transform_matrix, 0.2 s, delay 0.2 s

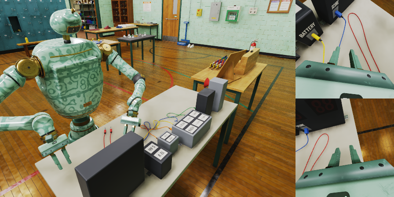R 456 -317 141, 56 0 -83, 0 -100 0, 30. L 497 23 90, 26 -58 -77, -91 -41 0, 30. Base. Camera 1092 -475 754, -58 66 -47, 76 66 -1
right matrix: 0.827 0.000 0.562 0.456 -0.003 -1.000 0.003 -0.317 0.562 -0.004 -0.827 0.141; gripper: 0.030
left matrix: 0.311 -0.913 0.264 0.497 -0.701 -0.408 -0.585 0.023 0.642 -0.003 -0.767 0.090; gripper: 0.030
base: 0.000 0.000 0.000

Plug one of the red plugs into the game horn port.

right matrix: 0.827 -0.001 0.562 0.456 -0.003 -1.000 0.003 -0.317 0.562 -0.004 -0.827 0.141
left matrix: -0.168 -0.974 -0.152 0.445 -0.724 0.226 -0.651 0.022 0.669 0.001 -0.743 0.091
